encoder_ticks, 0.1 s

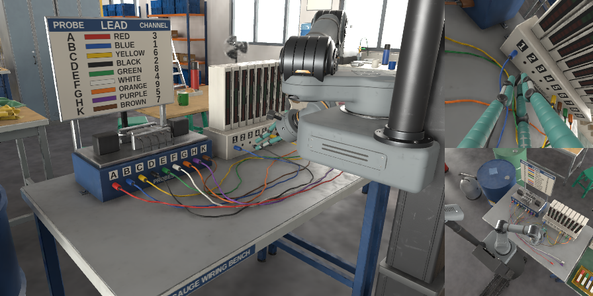R joints -40 107 69 115 -47 -65 102, 535 -173 66, 81 0 -59, 59 1 81, 18. Torso joints 879. Base. Camera -257 768 480, 69 -65 -33, -69 -73 0
1590,3268,2835,3359,1517,1307,3213,18,879,0,0,2048

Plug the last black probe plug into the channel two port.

1593,3222,2848,3328,1529,1314,3232,0,879,0,0,2048
